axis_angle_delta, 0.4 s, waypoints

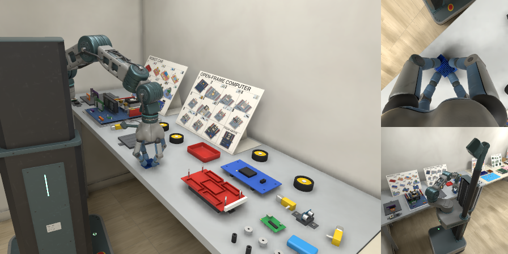R -247 -358 23, 0 0 -100, 26 -97 0, 33, tips 0 -26 157, 27 0 158, 0 26 158, -25 0 158. Base. Camera -1141 -43 558, 81 -44 -39, -45 -89 5

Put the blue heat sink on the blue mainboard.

position: 0.0 0.0 1.3; rotation: 0.13 -0.07 0.99 0.8; gripper: 1.5; thumb: 0.0 1.6 -0.7; index: -2.0 0.0 -1.1; middle: 0.0 -2.4 -1.1; ring: 2.4 0.0 -1.2
base: 0.0 0.0 0.0
